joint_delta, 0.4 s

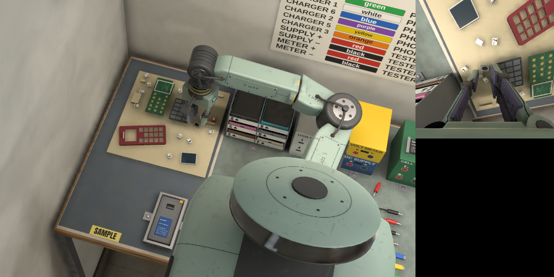R joints 18 97 -80 109 -80 96 -72, 597 284 50, 0 0 -100, 28 96 0, 24. Torso joints 577. Base. Camera -330 93 1525, 50 9 -86, 26 -96 5

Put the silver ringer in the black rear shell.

R501485479509479484503500 B500500500
